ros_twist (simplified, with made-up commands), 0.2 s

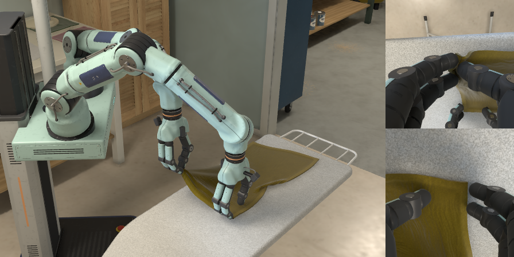R 610 -542 909, 1 2 -100, -71 -71 -2, 51, tips 0 -38 176, 15 36 178, -15 36 178. L 435 -442 991, 5 -9 -99, 71 71 -3, 0, tips 0 22 175, 15 2 176, -15 2 176. Camera 419 -1880 1950, 4 87 -49, 100 -5 0

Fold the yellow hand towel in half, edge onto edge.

right_twist: {linear: {x: 0.000, y: -0.004, z: -0.034}, angular: {x: 0.00, y: 0.00, z: 0.00}}
right_gripper: {position: 0.051}
right_thumb: {thumb_x: 0.000, thumb_y: 0.000, thumb_z: 0.000}
right_index: {index_x: 0.000, index_y: 0.000, index_z: 0.000}
right_middle: {middle_x: 0.000, middle_y: 0.000, middle_z: 0.000}
left_twist: {linear: {x: 0.000, y: 0.000, z: 0.000}, angular: {x: 0.00, y: 0.00, z: 0.00}}
left_gripper: {position: 0.000}
left_thumb: {thumb_x: 0.000, thumb_y: 0.000, thumb_z: 0.000}
left_index: {index_x: 0.000, index_y: 0.000, index_z: 0.000}
left_middle: {middle_x: 0.000, middle_y: 0.000, middle_z: 0.000}
